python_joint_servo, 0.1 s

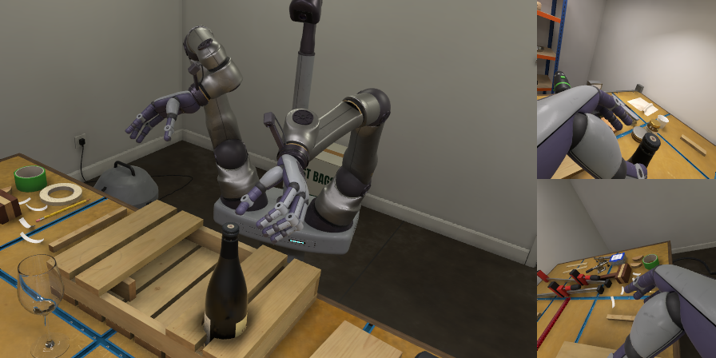R joints -33 1 99 109 -88 -17, 431 -277 290, 81 -10 -58, -25 -95 -19, 106, tips 16 -12 136, 28 115 137, 5 116 138, -18 116 134. L joints -21 30 85 -94 33 151, 727 109 315, 70 -47 -54, -61 -79 -10, 61, tips 17 -13 137, 26 -90 138, 5 -93 138, -16 -96 134. Camera 1471 338 800, -85 -24 -46, -31 95 8
right.servo_j([-0.569, 0.019, 1.728, 1.894, -1.532, -0.297])
right.gripper.move(0.106)
right.move_thumb(0.016, -0.012, 0.136)
right.move_index(0.028, 0.115, 0.137)
right.move_middle(0.005, 0.116, 0.138)
right.move_ring(-0.018, 0.116, 0.134)
left.servo_j([-0.375, 0.523, 1.478, -1.646, 0.570, 2.628])
left.gripper.move(0.061)
left.move_thumb(0.017, -0.013, 0.137)
left.move_index(0.026, -0.090, 0.138)
left.move_middle(0.005, -0.093, 0.138)
left.move_ring(-0.016, -0.096, 0.134)

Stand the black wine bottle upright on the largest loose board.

left.servo_j([-0.374, 0.521, 1.481, -1.652, 0.569, 2.633])
left.gripper.move(0.073)
left.move_thumb(0.017, -0.007, 0.137)
left.move_index(0.026, -0.096, 0.138)
left.move_middle(0.005, -0.096, 0.138)
left.move_ring(-0.016, -0.097, 0.134)
